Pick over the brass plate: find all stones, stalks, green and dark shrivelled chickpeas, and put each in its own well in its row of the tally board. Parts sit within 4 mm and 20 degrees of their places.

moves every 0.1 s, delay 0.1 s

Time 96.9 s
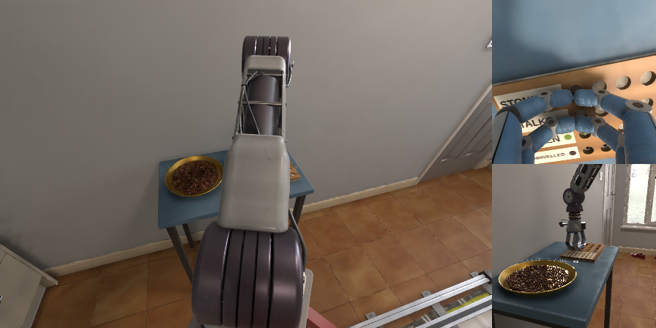C542 R520673438501600495599499510000t518492630i518508630m482506631r482495631e512539380 E431542

hold
hold
R500502500
R500503500
R500503500
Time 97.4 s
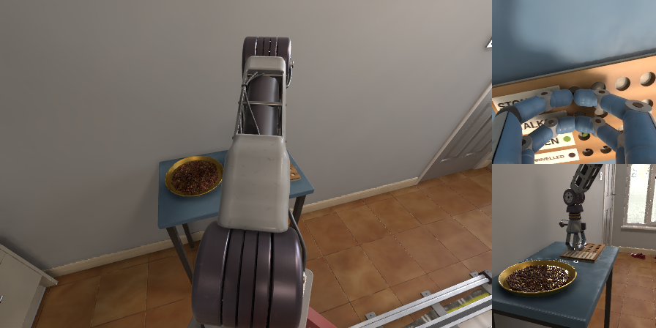C542 R520673439501600495599499510000t518492630i518508630m482506631r482495631e512539380 E431542

hold
R499501500
hold
hold
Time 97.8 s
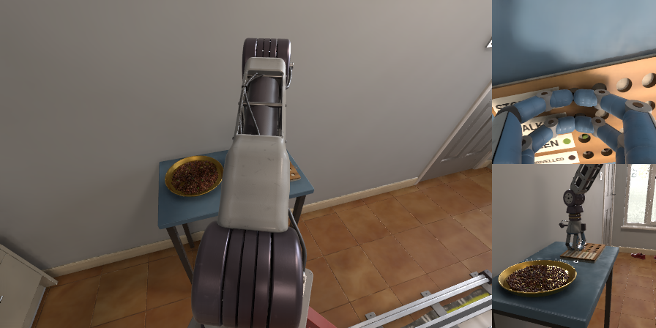C542 R520674439501600495599499510000t518492630i518508630m482506631r482495631e512539380 E431542

hold
Rt500501500i500498500m500497499r500502499
Rt500499500i500499500m500499500r500501500
Ri500501500m500501500r500499500
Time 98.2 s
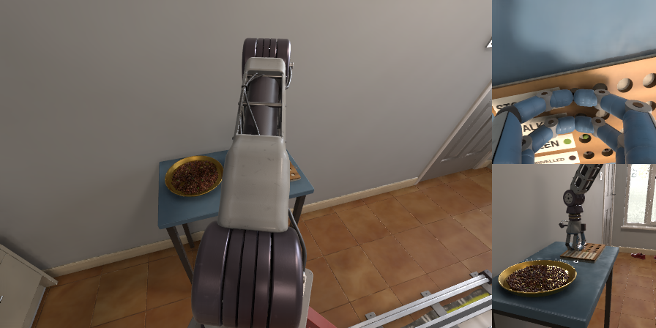C542 R520674439501600495599499510000t518492630i518508630m482506631r482495631e512539380 E431542

hold
Rt500498500i500502499m500501499r500499499
Ri500502500m500501500r500499500
Rt500497501m500502500r500498500
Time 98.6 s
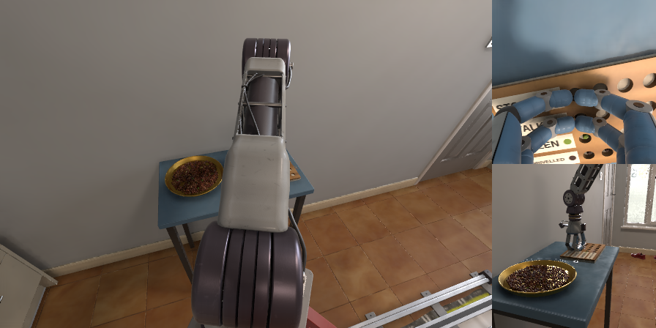C542 R520674439501600495599499510002t518491630i518509630m482508632r482493631e512539380 E431542

Rt500497501
R500499500
R500496500
R500493500
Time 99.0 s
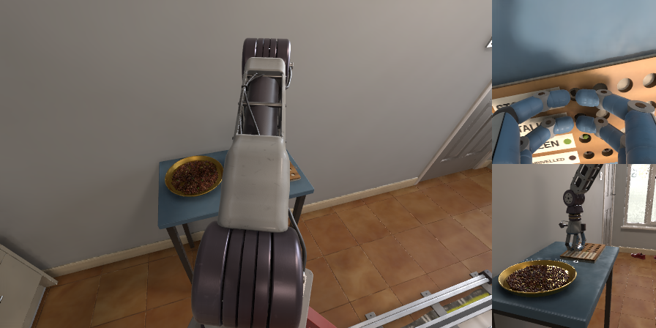C542 R520674439501600495599499510006t518488630i518510630m482510632r482491631e512539380 E431542

R500490500t500501500m500501499r500498499
R500491500t500502500
hold
Rr500499500
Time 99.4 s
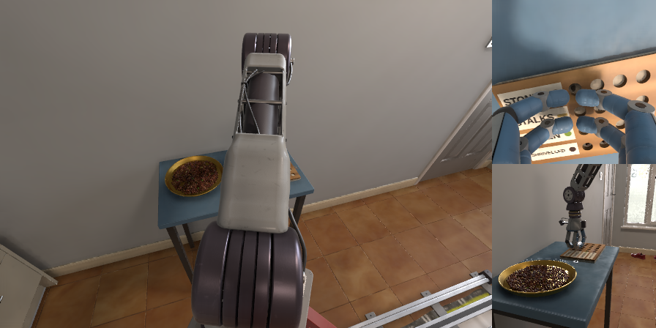C542 R520670439501600495599499510006t518488631i518510630m482510631r482491631e512536379 E431542

hold
Ri500501501
R499498500500497500500t500504500i500497501m500496500r500503500
R497496499500492500500t500505500i500496501m500495500r500505500
R494494497500483500500t500505500i500495500m500495500
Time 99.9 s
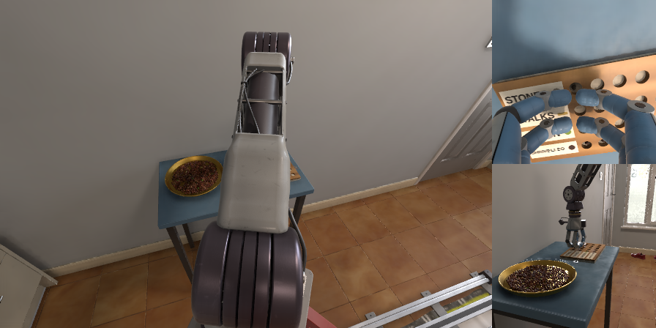C542 R520670438501600495599499512004t518490631i518510631m482510631r482490630e512536379 E431542

R489492495500473500500t500500499i500499499m500499499r500501500
R482492493500468500500t500504497i500492495m500493495r500507496
R477494492499466500500t500502499i500496498m500496498r500503498
R475495492499466500500t500508496i500488493m500488493r500511493
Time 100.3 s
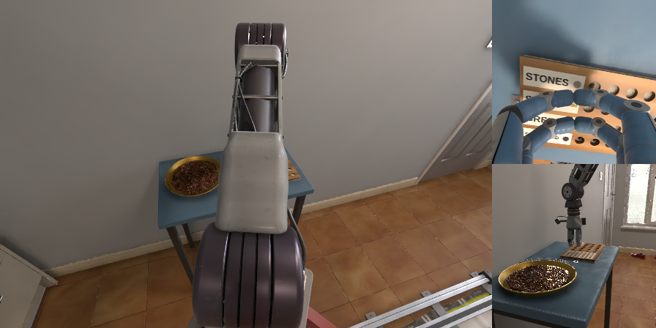C542 R514666436503600496585499552000t518494630i518506630m482506630r482494630e508532377 E431542

R473496492500466500500t500504498i500494497m500493497r500506497
R472497492500466500500t500501499i500497499m500497499r500502499
R472499493500466500500i500498499m500498499
R471500493499466500500
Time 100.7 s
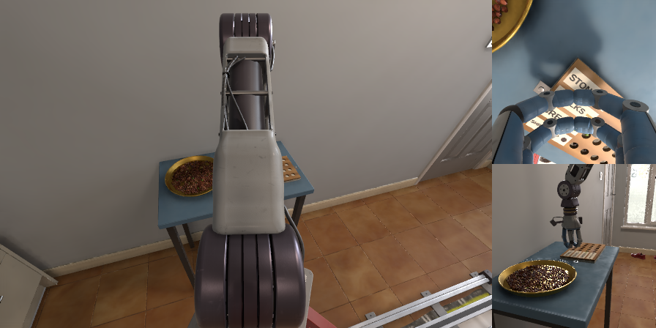C542 R504665433505600498553499585000t518494630i518506630m482506630r482494630e500528376 E431542

R470500493500466500500t500501499i500498498
R469500493500466500500
R469500494500466500500
R468502494499466500500m500498498r500502498
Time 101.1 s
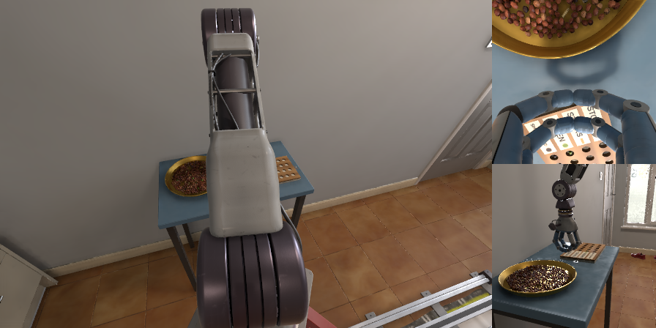C542 R489665430505600501497499600000t518493630i518506630m482506631r482493630e492526374 E431542

R468502493499466500500
R467503493500466500500
R467503493500466500500r500502499
R466504492500466500500m500498499
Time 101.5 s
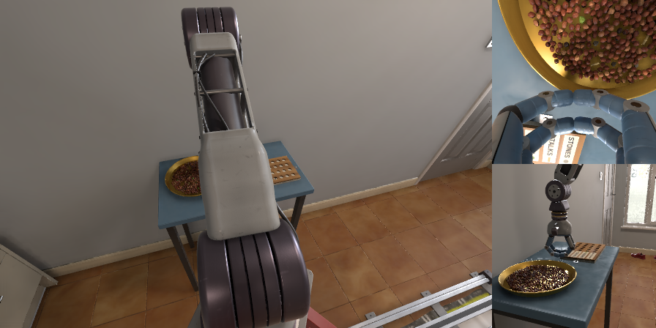C542 R476665428505600503453500589000t518493630i518506630m482506630r482493630e483525372 E431542

R466504492500466500500
R465504491500466500500
R465505491500466500500
R467506491500469500500
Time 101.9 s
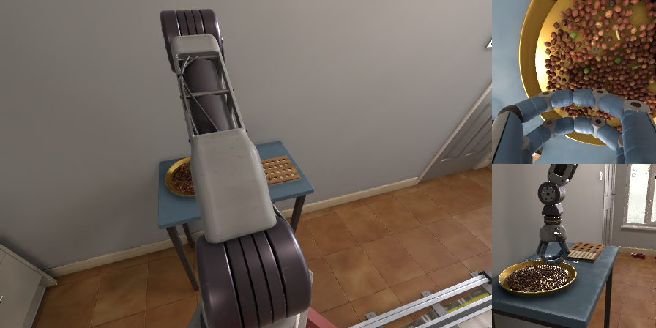C542 R461667424503600505415500553000t518493630i518506630m482506630r482493630e474526370 E431542

R471506492500474500500
R478506493500482500500
R485506495500490500500
R492505497500495500500
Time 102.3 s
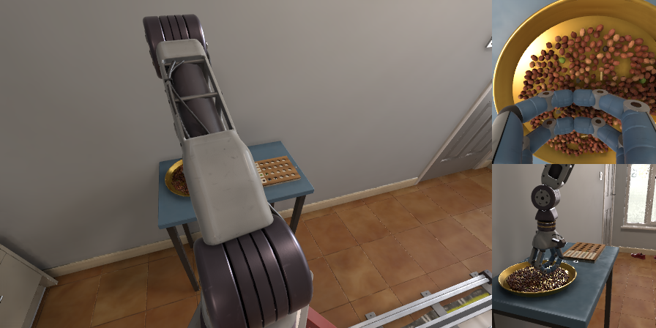C542 R448670420501600506401501515000t518493630i518506630m482506630r482493630e466528369 E431542

R497503499
hold
hold
hold
R501504499495502501500
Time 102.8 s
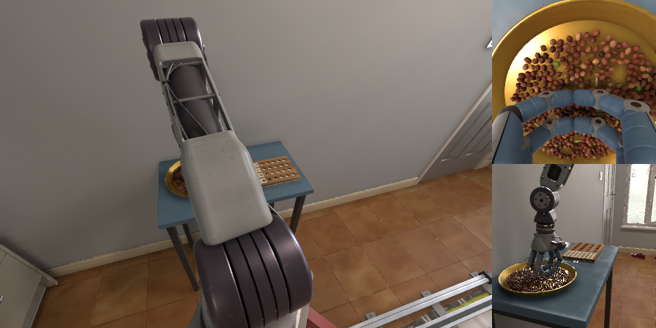C542 R446671420501600506401501513000t518493630i518506630m482506630r482493630e464529369 E431542

R501509498491504502500
R501510499493504502500
R500508499497502501500
R500505499
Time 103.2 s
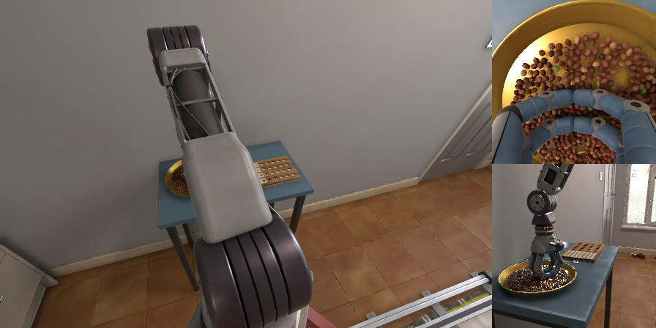C542 R447674419500600498401500516000t518493630i518506630m482506630r482493630e466533371 E431542

R500504499t500501499i500498499
R500502500t500499499i500500499m500500499r500500499
Rt500496500i500504500m500504500r500497500
Rt500495501i500506501m500506501r500494501
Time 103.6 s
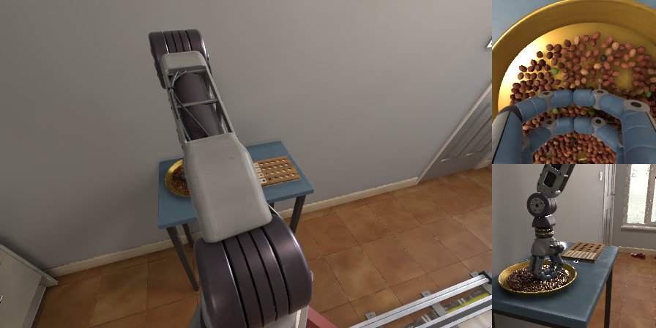C542 R447676419499600496402500517000t518493630i518506630m482506630r482493630e466534372 E431542

Rt500495501i500506501m500506501
hold
Rt500499500i500501500m500501500r500499500
hold
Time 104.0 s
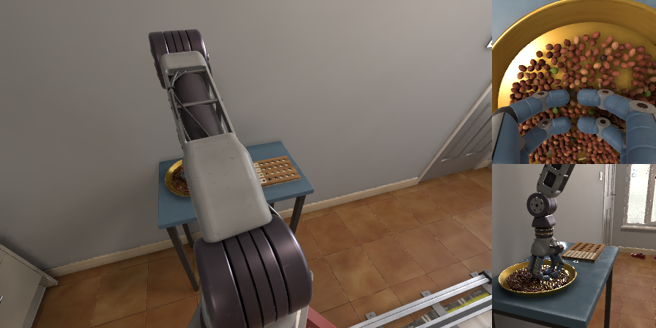C542 R447676419499600497402500517009t518487631i518512631m482512630r482488630e466534372 E431542

hold
hold
hold
hold
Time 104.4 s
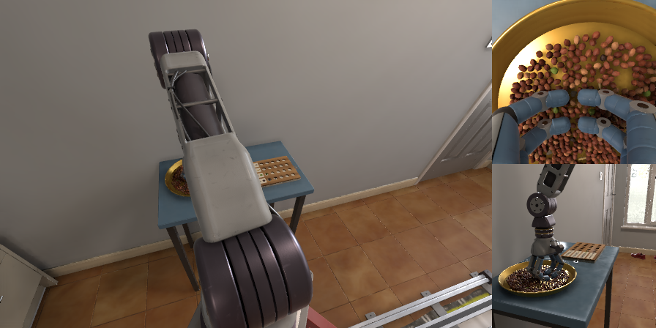C542 R447676419499600497402500517009t518487630i518512631m482512630r482488630e466534372 E431542

hold
hold
hold
R500501499504502499500
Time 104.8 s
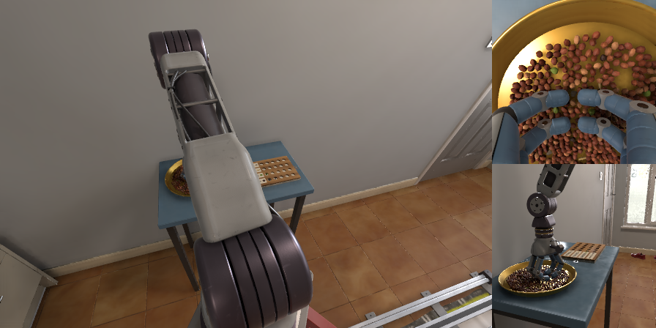C542 R447676419499600497402500517009t518487630i518512631m482512630r482488630e466534372 E431542

R500501499508503498500
R500502499507502499500
R500504500
R500504500
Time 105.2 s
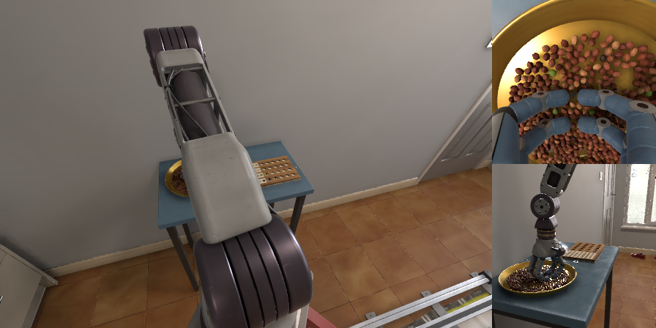C542 R447676419501600505402500520009t518487630i518512630m482512630r482488630e464533370 E431542

R500504500
R500504500t500500501i500501501r500500501
Rm500501501
hold
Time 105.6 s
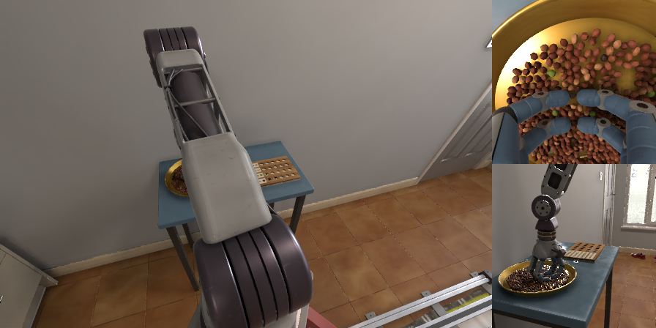C542 R446677419501600505402499520007t518488630i518511630m482512630r482488630e464533371 E431542

Rr500499501
Ri500502502
Rt500499502
hold
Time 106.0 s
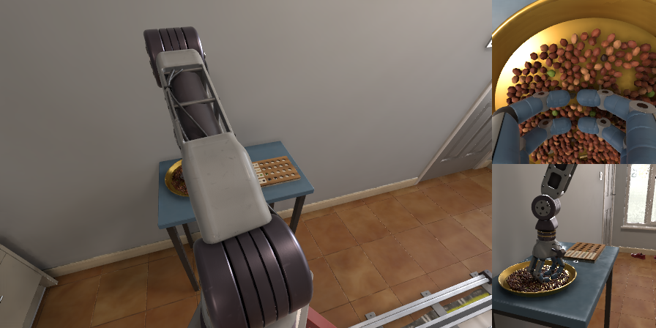C542 R446677419501600505402499520007t518488630i518511630m482512630r482489630e464533371 E431542

Ri500503502r500498502
hold
Rm500501501
Rt500498502i500503502
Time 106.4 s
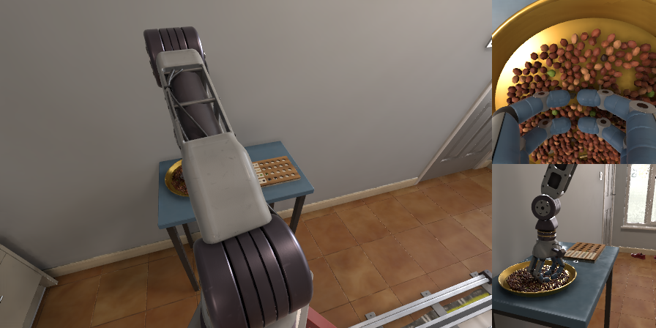C542 R446677419500600505402499520007t518489630i518512630m482512630r482488631e464533371 E431542

hold
Rt500498503
hold
hold
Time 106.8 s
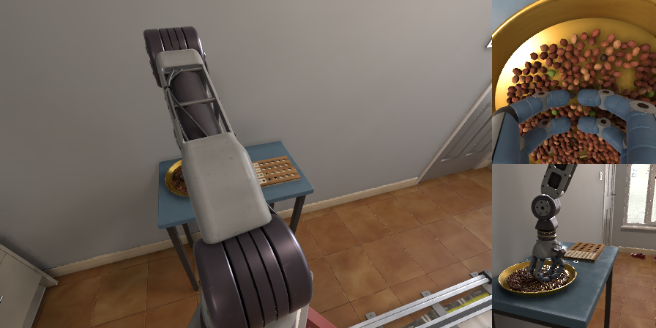C542 R446677419500600505402499520008t518488630i518512630m482512631r482488631e464533371 E431542

Ri500503502r500499500
hold
Rt500497502i500502502
hold
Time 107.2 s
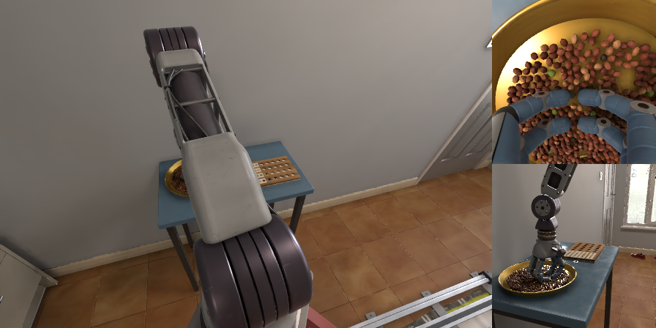C542 R446677419501600505402500520008t518489631i518513631m482512631r482488631e464533371 E431542

Rm500501500
hold
hold
hold
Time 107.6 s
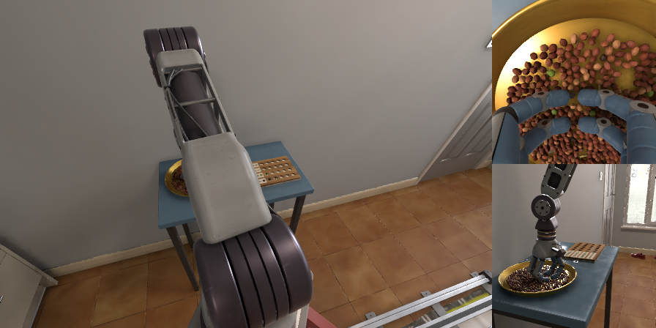C542 R446677419500600505402499520008t518488630i518512630m482512631r482488631e464533371 E431542

Rt500497503
hold
hold
hold
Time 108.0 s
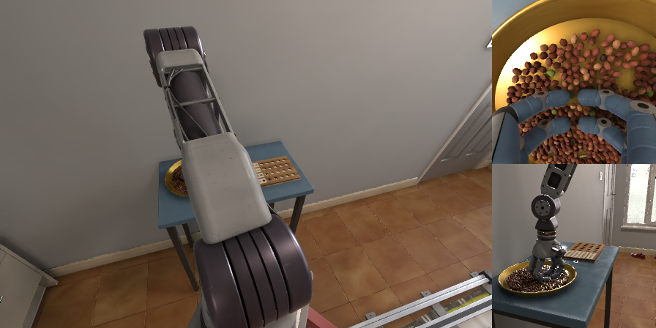C542 R446677419500600505402499520008t518488630i518512631m482513631r482488631e464533371 E431542

hold
hold
Rm500500501
hold
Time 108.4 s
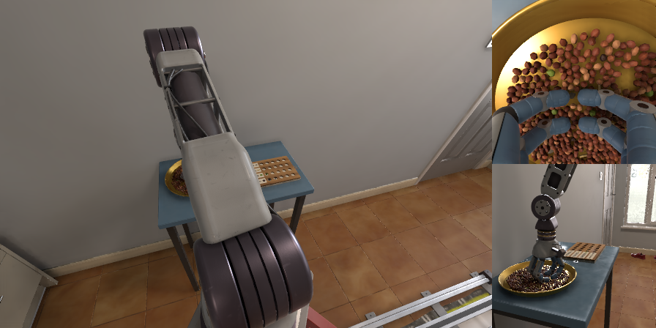C542 R446677419500600505402499520008t518488630i518512631m482513631r482488631e464533371 E431542

hold
hold
hold
R501503500m500500499
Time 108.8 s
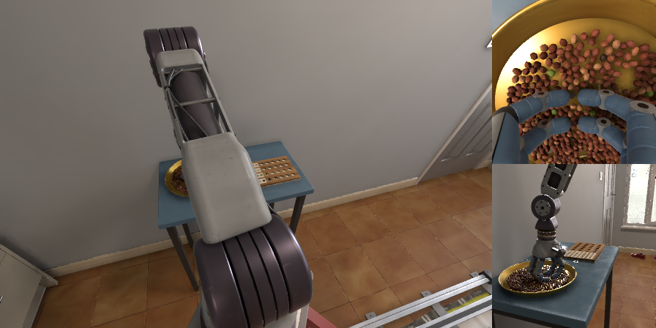C542 R446677419500600505402499520008t518488631i518512631m482512631r482488631e464533371 E431542

Rt500499502i500499502m500498500r500501501
R502503499t500504500i500495500m500495500r500505500
Rt500505500
Ri500495500m500495500r500505500
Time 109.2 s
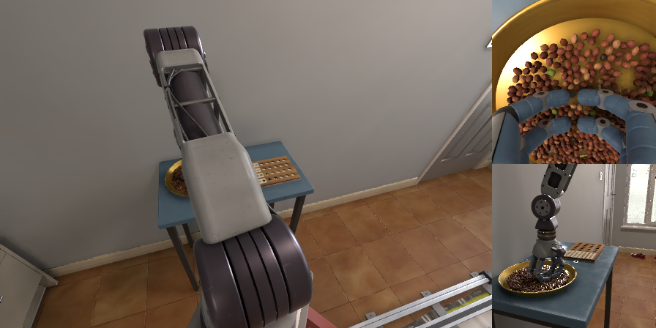C542 R446677419500600505402499520008t518488631i518512631m482511630r482488631e464533371 E431542

Rt500501500i500498500m500495500r500505500
R500503500t500498500i500499500m500495500r500505500
Rm500495500r500505500
Rm500494499r500506499
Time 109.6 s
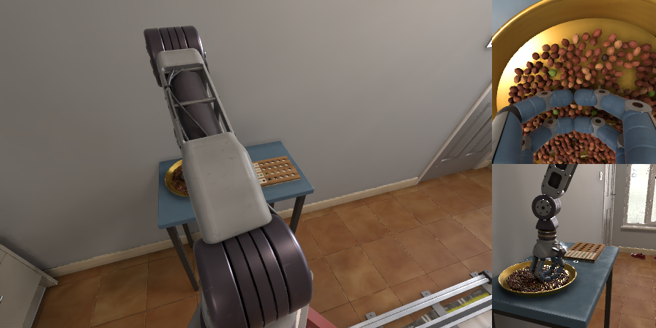C542 R447677419500600505402499520000t518492631i518508631m482506631r482494631e464533371 E431542

Rt500501500i500498499m500497497r500503498
Rt500503499i500497498m500495496r500504496
hold
hold
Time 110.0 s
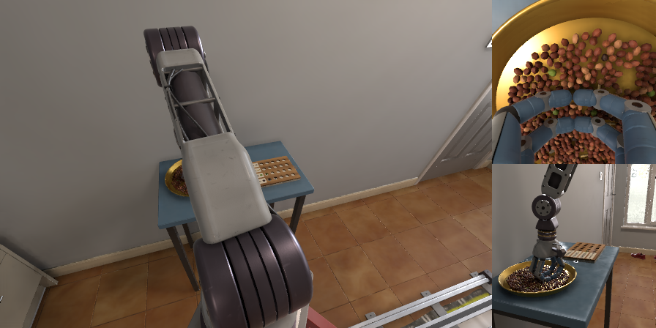C542 R447677419501600505402499520001t518491630i518507630m482506631r482494631e464533371 E431542

R500500500i500497499r500504498
R500499500
R500497500
R500496500
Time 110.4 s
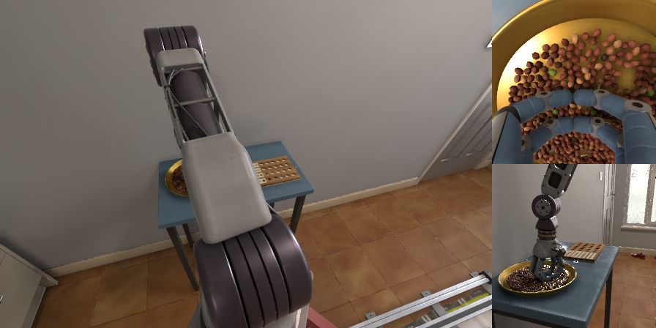C542 R447677419501600505402500520001t518491630i518507630m482506631r482494631e464532370 E431542

R500493500
R500491500
R500489500
R500489500
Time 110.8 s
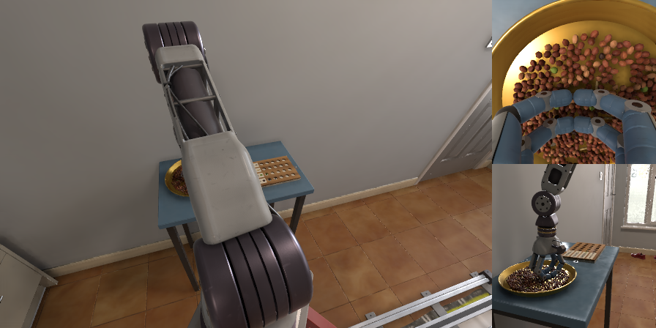C542 R447674419501600505402499520000t518491631i518507630m482506631r482494631e465530369 E431542

R500492500
hold
hold
R506498502500506500500
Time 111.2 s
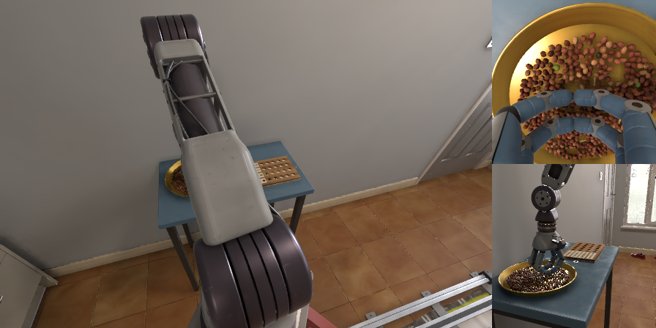C542 R447670419501600505402500520000t518491631i518507630m482506631r482494631e465528368 E431542

R513496504500513500500
R522495506500522500500
R529495508500529500500
R535495510500532500500
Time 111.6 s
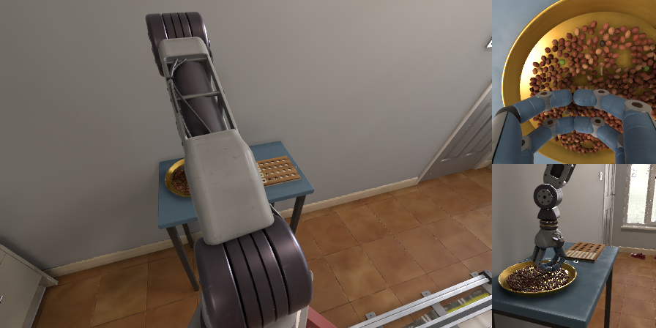C542 R452669420502600505408500539000t518491631i518507630m482506631r482494631e468527369 E431542

R538496510500533500500
R538497510500534499500
R538498509500533499500
R537498509500533500500
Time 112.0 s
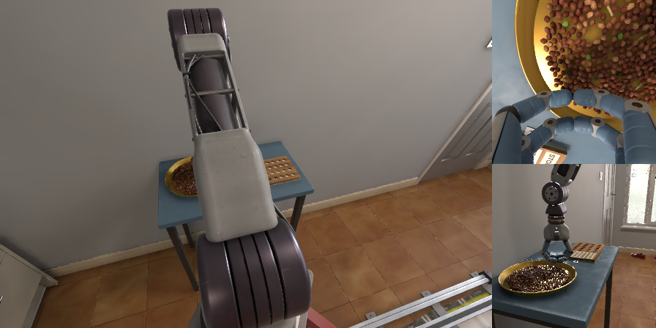C542 R468667425504600503438500579000t518491631i518507630m482506631r482494631e478525371 E431542

R537498509500533500500
R536499509500533500500
R536500508500533499500
R535500509500533499500
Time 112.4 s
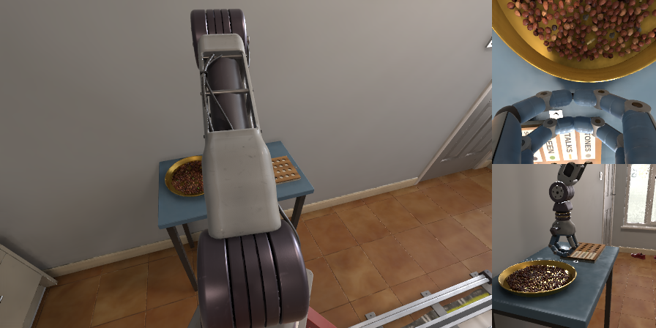C542 R485667428505600501484500599000t518491631i518507630m482506631r482494631e488526374 E431542

R534500509500533500500
R534501508500533500500
R533502509501533500500
R532502509501533500500
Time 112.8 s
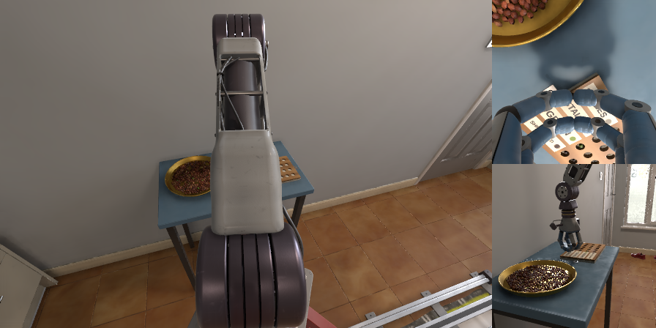C542 R500667432505600498534500594000t518491631i518507630m482506631r482494631e498528376 E431542

R532502509500533499500
R531504510500533499500
R531505510500533500500
R530506510500533500500
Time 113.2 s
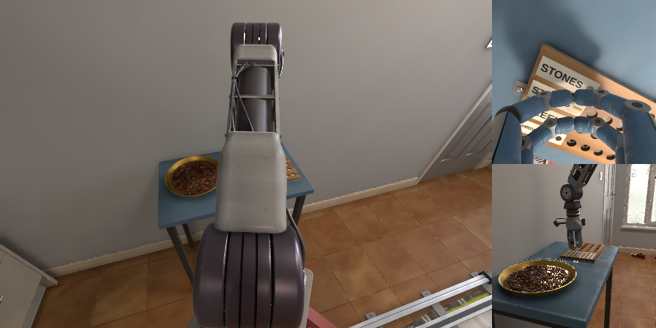C542 R514668436504600496575500566000t518491631i518507630m482506631r482494631e507533378 E431542

R527507510501532500500
R520509508501527500500
R515509506500521500500
R508507504500514500500
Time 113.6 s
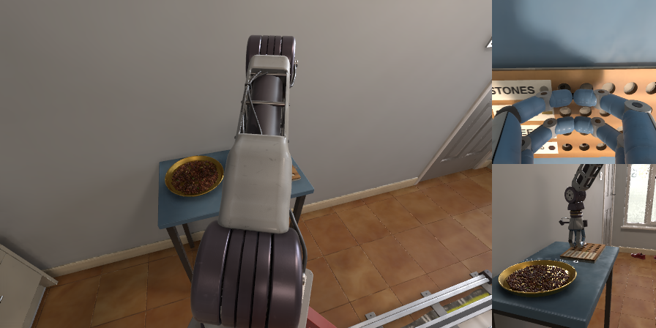C542 R525671440501600495597500524000t518491631i518507630m482506631r482494631e515539379 E431542

R504505502500508500500
hold
R501501500
hold
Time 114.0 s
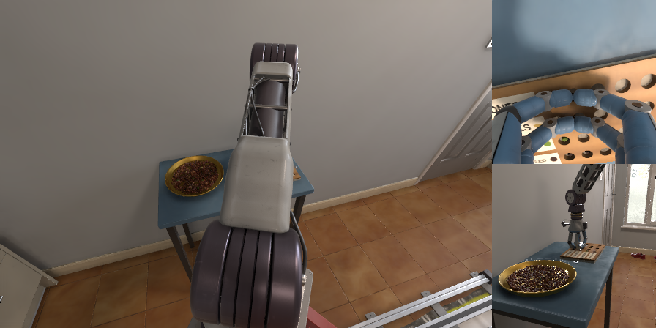C542 R528674441500600494600500510000t518491631i518507630m482506631r482494631e517542380 E431542

R500500500
hold
R499500500
R499501500
hold
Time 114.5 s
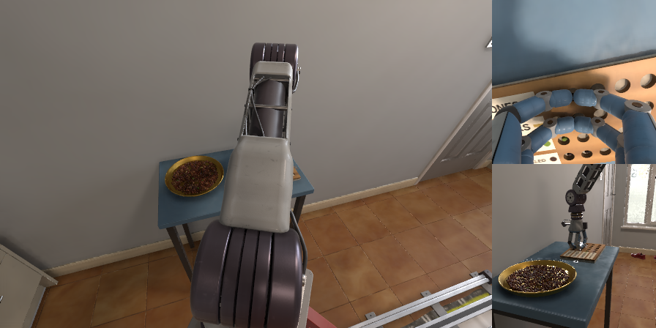C542 R528673441501600494599500510000t518491631i518507630m482506631r482494631e517542380 E431542

hold
hold
Rt500501499i500498499m500498499r500502499
Rt500499500i500499500m500499500r500501500
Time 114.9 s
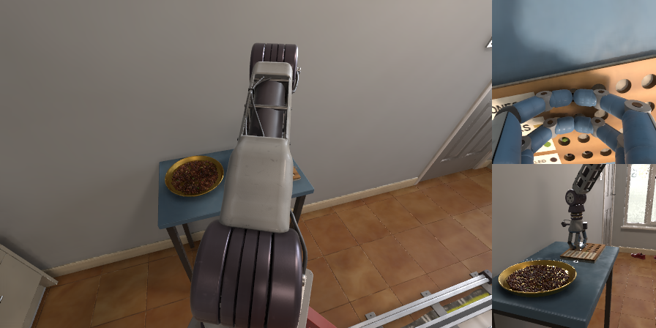C542 R528674441501600494599500510000t518491630i518507630m482506631r482494631e517542380 E431542

Ri500501500m500501500r500499500
Rt500499500
Rt500499500i500502500m500501499r500499499
Rt500498500i500502500m500501499r500499499
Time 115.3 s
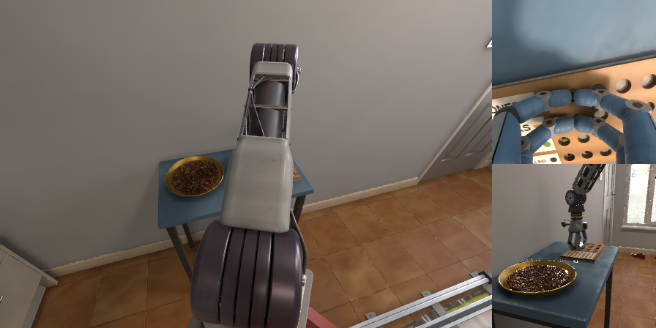C542 R528674441501600494599500510002t518490630i518508630m482507631r482492631e517542380 E431542

Rt500498500i500502500m500502500r500498500
hold
R500498500m500501500
R500496500
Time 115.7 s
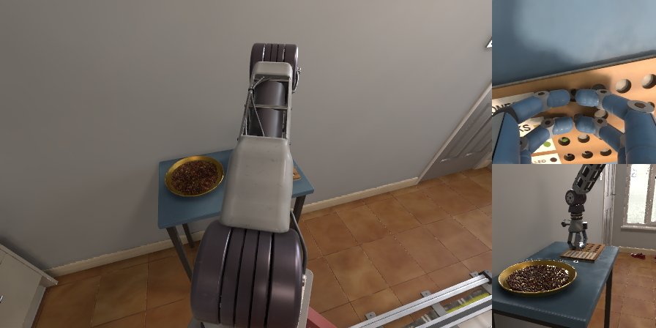C542 R528674441501600494599500510006t518488630i518510630m482509631r482491631e517542380 E431542

R500493500m500502500r500498500
R500490500t500501500i500501500
R500491499r500499500
hold
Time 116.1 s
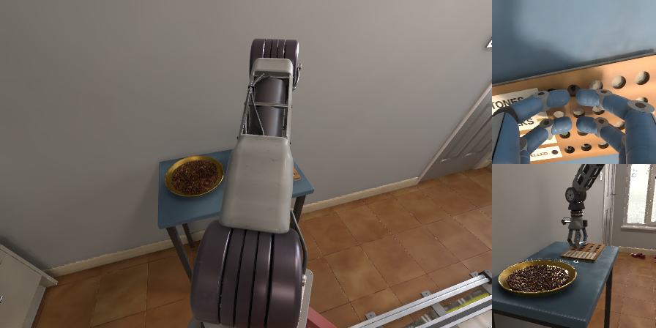C542 R528670441501600495599500510006t518489630i518510630m482510631r482489631e517540379 E431542

hold
hold
R496496500499494500500t500503500i500497500m500496500r500504500
R492492500499487499500t500505500i500495500m500494500r500505500
R485490499498477499500r500505499
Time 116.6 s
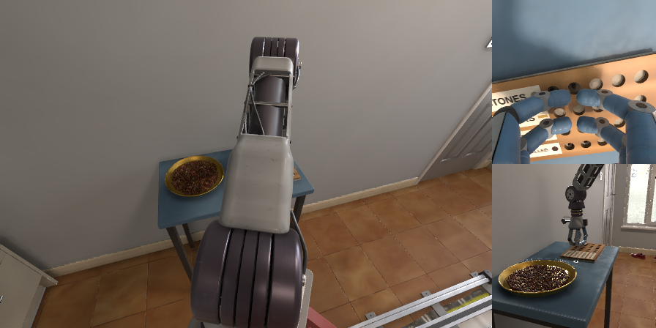C542 R527669440501600494599500514005t518490630i518511630m482510631r482490631e516538379 E431542

R477491498496469499500t500504500i500495500m500496499r500504500
R468493498496465498500t500501499i500497498m500496497r500504498
R462494498496464497500t500503498i500495497m500494496r500506497
R459496498496464497500t500502498i500496497m500495497r500505497
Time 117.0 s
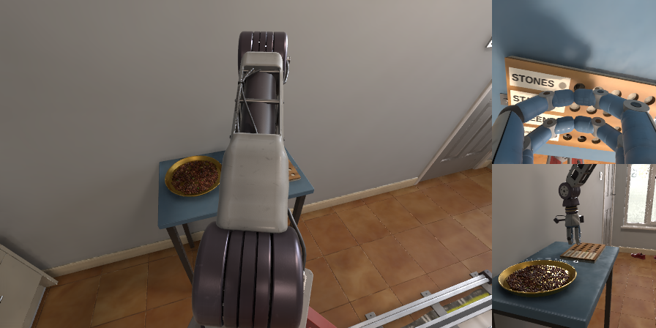C542 R519666440505599491588500548000t518494631i518507631m482506631r482493631e508536379 E431542

R459499498497465497500t500502499i500497498r500504498
R458500498498465496500
R457501499498465496500m500496498
R456503500498465496500t500501499
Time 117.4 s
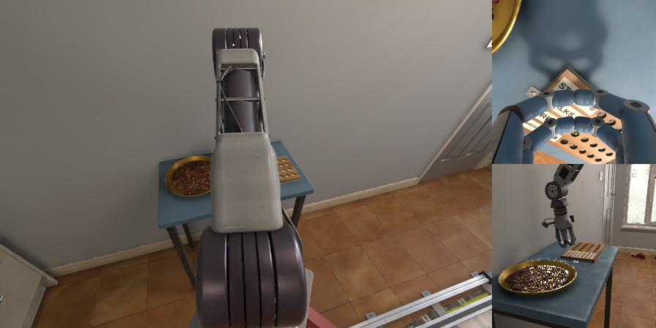C542 R502664439515599492550500587000t518494630i518506630m482506631r482494631e494534378 E431542

R456505500499465496500r500503498
R455505499500464496500
R456506499501465496500m500497498
R460507499501471497500
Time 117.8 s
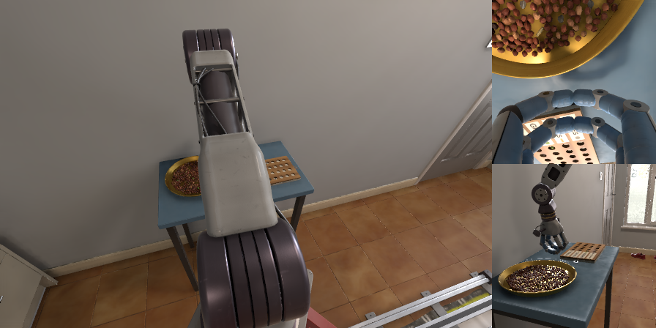C542 R481666439524597502491500600000t518493630i518506630m482506631r482494631e479534376 E431542

R466508499501478497500r500503498
R476508499501485498500
R484508499500492500500
R493504500500497500500
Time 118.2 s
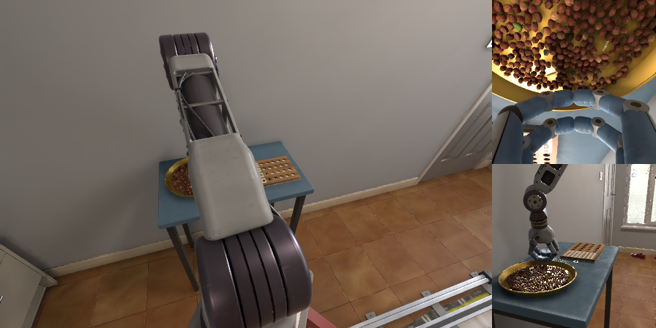C542 R466669439526596512456500590000t518493630i518506630m482506631r482494630e469536374 E431542

Rr500502498
R500500500
Rm500498498
Ri500498499
